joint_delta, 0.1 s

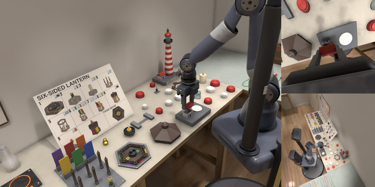R joints -49 20 115 0 44 26, 265 236 97, 0 0 -100, 39 -92 0, 49. Torso joints 526. Base. Camera -595 733 772, 82 -25 -52, -34 -94 -8

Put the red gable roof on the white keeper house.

R500514506500481500494 B500500500
